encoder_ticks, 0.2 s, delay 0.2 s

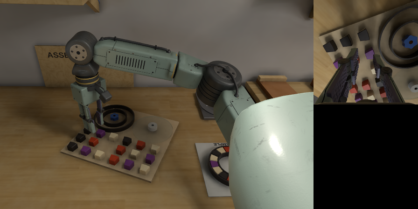R joints -6 105 -83 78 103 -101 37, 628 418 70, 0 -1 -100, 75 -66 1, 29. Torso joints 611. Base. Camera 44 261 543, 82 -5 -57, -4 -100 3
1981,3239,1109,2933,3219,903,2474,29,611,0,0,2048

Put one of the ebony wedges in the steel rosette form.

1891,3223,1099,2858,3190,904,2278,29,611,0,0,2048
